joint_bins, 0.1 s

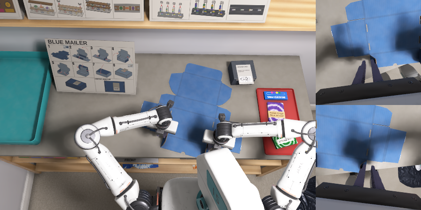R joints 122 23 -114 122 112 -68 101, 329 -71 862, -1 -1 -100, -23 -97 1, 20. L joints 119 42 -116 119 106 -76 56, 385 172 863, 0 1 -100, -23 -97 -1, 20. Torso joints 258. Base. Camera 8 183 2127, 39 1 -92, 4 -100 1

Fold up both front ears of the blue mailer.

124 124 125 126 123 132 130 39 124 124 126 129 123 133 133 39 128 128 128 128
